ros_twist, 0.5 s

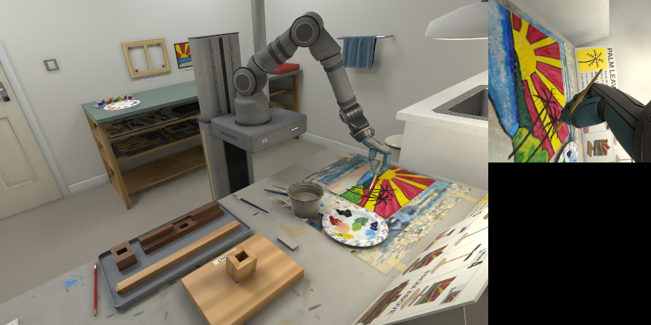R 489 172 69, 20 -42 -88, 91 42 0, 0, tips 13 35 105, 17 44 105, 3 46 106. Base. Camera 895 -626 551, -74 50 -45, 59 80 -10

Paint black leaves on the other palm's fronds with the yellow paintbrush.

twist: {linear: {x: 0.034, y: -0.182, z: 0.017}, angular: {x: 0.00, y: -0.01, z: -0.26}}
gripper: {position: 0.000}
thumb: {thumb_x: 0.000, thumb_y: 0.000, thumb_z: 0.000}
index: {index_x: 0.000, index_y: 0.000, index_z: 0.000}
middle: {middle_x: 0.000, middle_y: 0.000, middle_z: 0.000}
cmd_vel: {linear: {x: 0.000, y: 0.000}, angular: {z: 0.000}}
